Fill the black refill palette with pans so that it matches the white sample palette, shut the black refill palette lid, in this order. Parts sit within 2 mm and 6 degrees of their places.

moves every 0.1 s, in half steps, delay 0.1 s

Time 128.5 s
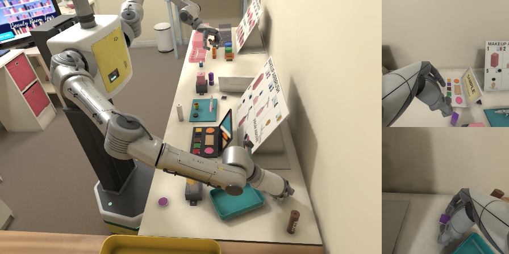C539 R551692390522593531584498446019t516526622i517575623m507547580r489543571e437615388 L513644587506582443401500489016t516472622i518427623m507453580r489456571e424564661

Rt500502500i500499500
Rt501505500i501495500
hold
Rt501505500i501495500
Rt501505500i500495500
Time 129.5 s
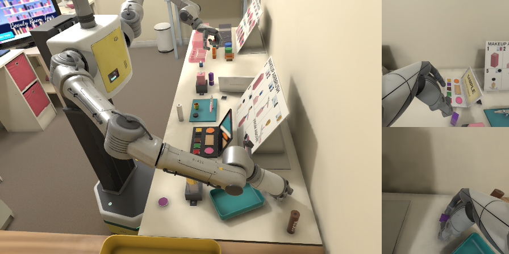C539 R551692390522593531584498446009t517533622i518569623m507547578r489543570e437615388 L513644587506582443401500489016t516472622i518427623m507453580r489456571e424564661

R497488499t500504500m500500497r500500497
R497480499t500504500m500500497r500500497
R496474500t500503499m500500497
R497474502t500504499i500496499m500500497r500501498
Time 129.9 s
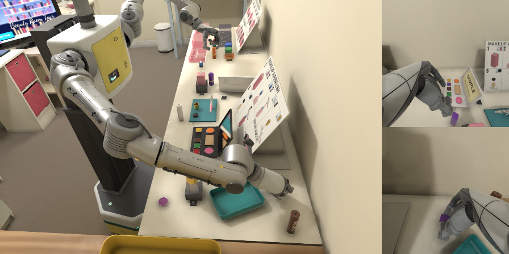C539 R551689390522593531584498446008t517533622i519569623m507547574r490543566e437613387 L513644587506582443401500489016t516472622i518427623m507453580r489456571e424564661

R498478501
R498486501
hold
hold
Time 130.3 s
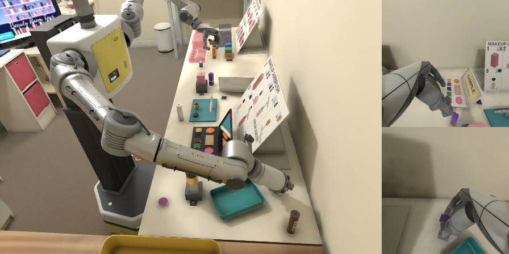C539 R551686390522593531584498446008t517533622i518569624m507547572r489544564e437610387 L513644587506582443401500489016t516472622i518427623m507453580r489456571e424564661

R497498499
R497496499
R497488499
R497474499
R495450503498498501500
R491428508498496501500
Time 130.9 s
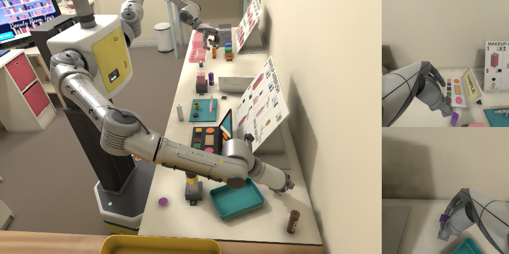C539 R551683390522593531584498446008t517533622i518569624m507547572r489544564e436608386 L513644587506582443401500489016t516472622i518427623m507453580r489456571e424564661

R482412517501492502500
R470404529501490502500t500503499m500501499r500501499e474430478
R456408544500490500500
R444422558500490500500t500503499
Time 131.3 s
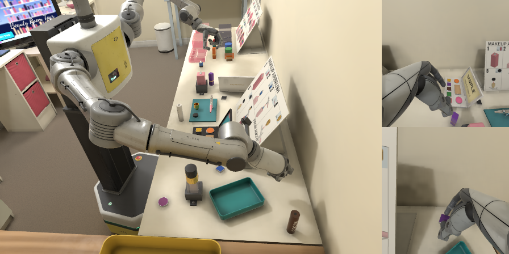C539 R548667393520593531587498450008t517533622i518569624m507547572r489545564e432595382 L513644587506582443401500489016t516472622i518427623m507453580r489456571e424564661

R432446570501490502500t500504499
R426462575502490503500t499504499
R423478579502488503500t499504499
R423490582501488502500t499504499
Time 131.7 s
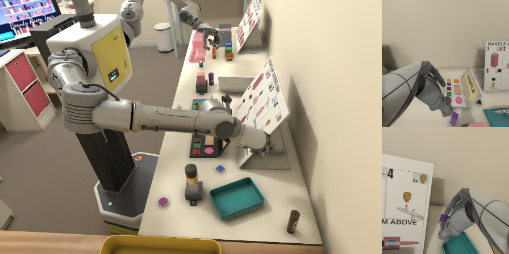C539 R534654407518593532590498456009t517533622i518569624m507548571r489545563e423580377 L513644587506582443401500489016t516472622i518427623m507453580r489456571e424564661

R421498583501490502500t499504499
R421500583501490502500t499504499e480474498
R421500587501488502500t499504499
R424498588501488502500t499504499
